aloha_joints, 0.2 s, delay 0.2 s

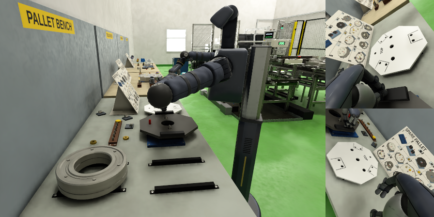R joints 89 85 -84 117 108 -60 -27, 438 -310 172, 0 0 -100, 57 82 0, 33, tips 15 23 124, 23 71 126, 6 71 125, -10 40 66, -22 40 60. L joints 69 59 -84 143 46 -66 50, 370 114 85, 1 0 -100, -78 63 0, 0, tips 14 -46 122, 23 -46 124, 6 -49 124, -10 -40 63, -21 -39 56. Torso joints 692. Base. Camera -13 1141 463, 34 -88 -32, -93 -36 0
[1.205, 1.025, -1.464, 2.504, 0.804, -1.159, 0.880, 0.00, 0.014, -0.046, 0.122, 0.023, -0.046, 0.124, 0.006, -0.049, 0.124, -0.010, -0.040, 0.063, -0.021, -0.039, 0.056, 1.549, 1.482, -1.471, 2.042, 1.878, -1.048, -0.465, 0.34, 0.015, 0.023, 0.124, 0.023, 0.071, 0.126, 0.006, 0.071, 0.125, -0.010, 0.040, 0.066, -0.022, 0.040, 0.060, 0.692, 0.000, 0.000, 0.000]

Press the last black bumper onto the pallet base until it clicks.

[1.196, 1.025, -1.467, 2.498, 0.792, -1.149, 0.879, 0.00, 0.020, -0.079, 0.101, 0.018, -0.031, 0.115, 0.004, -0.031, 0.112, -0.010, -0.041, 0.059, -0.021, -0.040, 0.053, 1.548, 1.478, -1.472, 2.036, 1.880, -1.048, -0.468, 0.34, 0.015, 0.023, 0.124, 0.023, 0.071, 0.126, 0.006, 0.070, 0.125, -0.010, 0.040, 0.066, -0.021, 0.040, 0.059, 0.692, 0.000, 0.000, 0.000]
